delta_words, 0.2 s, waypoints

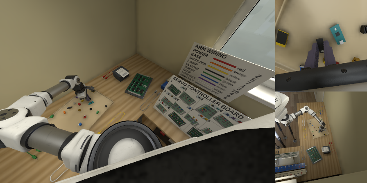R -413 662 393, 0 100 0, 29 0 -96, 13. Base. Head -15 55. Camera 688, 0 82 57, 100 0 0

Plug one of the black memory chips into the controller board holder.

R up 12 tipaway 0 close 13
